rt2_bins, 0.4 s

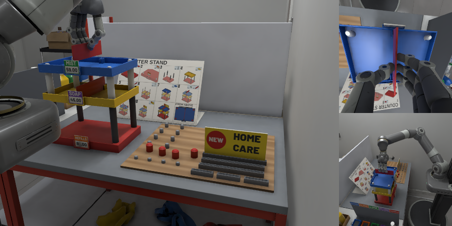R 594 112 377, 0 14 -99, 1 99 14, 0, tips 0 -13 175, 30 10 177, 0 10 178, -30 11 177. Base. Camera -369 -525 491, 90 30 -33, 31 -95 -1

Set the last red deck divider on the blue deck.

0 128 128 123 128 126 125 255 128 128 128 128 128 128 128 128 128 128 128 128 128 128 128
